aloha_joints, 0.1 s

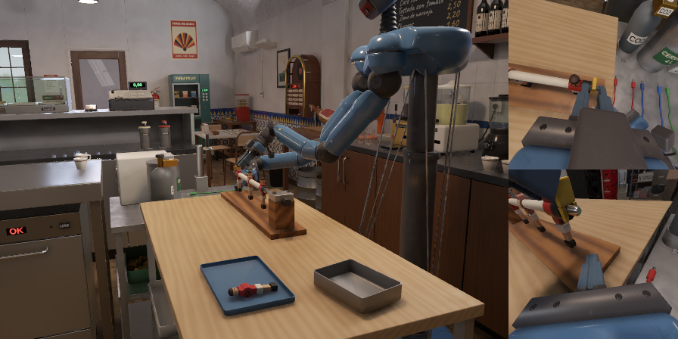R joints 10 28 53 72 -77 85, 659 -111 37, 34 88 -34, 93 -36 0, 0. L joints -42 35 76 -42 -90 59, 635 -80 151, 65 32 -69, 43 -90 -1, 19. Torso joints 695. Base. Camera 389 1727 483, 10 -98 -19, -99 -10 -2
[-0.730, 0.619, 1.319, -0.737, -1.564, 1.037, 0.20, 0.180, 0.489, 0.933, 1.251, -1.343, 1.486, 0.00, 0.695, 0.000, 0.000, 0.000]

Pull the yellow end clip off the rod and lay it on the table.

[-0.713, 0.629, 1.272, -0.730, -1.525, 1.049, 0.20, 0.180, 0.507, 0.872, 1.253, -1.330, 1.449, 0.00, 0.695, 0.000, 0.000, 0.000]
